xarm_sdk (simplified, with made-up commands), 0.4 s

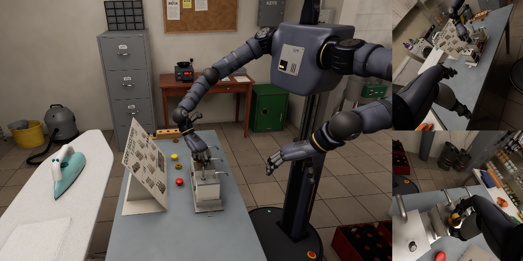R 530 -35 154, 0 0 -100, -34 94 0, 39, tips 15 20 124, 24 74 126, 7 74 125, -10 40 66, -21 39 59. L 420 381 327, 0 0 -100, -57 82 0, 96, tips 15 12 123, 21 -106 124, 4 -106 125, -13 -107 122, -28 -104 102. Base. Camera 934 839 807, -36 -81 -46, -91 41 -2
right.set_servo_cartesian([530.3, -35.0, 154.4, -179.8, -0.2, -160.2])
right.set_gripper_position(349)
right.move_thumb(15.4, 19.6, 124.4)
right.move_index(23.6, 74.2, 125.9)
right.move_middle(6.7, 73.7, 125.3)
right.move_ring(-10.0, 40.0, 66.2)
right.move_little(-21.3, 39.3, 59.4)
left.set_servo_cartesian([419.6, 381.2, 326.8, -180.0, -0.1, -145.1])
left.set_gripper_position(850)
left.move_thumb(15.1, 12.0, 123.1)
left.move_index(21.1, -105.7, 124.2)
left.move_middle(4.0, -106.2, 125.3)
left.move_ring(-12.5, -106.9, 121.5)
left.move_little(-28.1, -104.4, 102.2)
base.move(0.0, 0.0, 0.0)

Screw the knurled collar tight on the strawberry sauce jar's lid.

right.set_servo_cartesian([530.3, -35.3, 153.5, -179.8, -0.2, -160.2])
right.set_gripper_position(285)
right.move_thumb(15.4, 24.6, 124.4)
right.move_index(23.6, 67.2, 124.9)
right.move_middle(6.6, 68.7, 125.3)
right.move_ring(-10.1, 39.9, 65.8)
right.move_little(-21.0, 39.4, 59.4)
left.set_servo_cartesian([419.3, 381.0, 327.1, -180.0, -0.1, -145.1])
base.move(0.2, 0.0, 0.0)
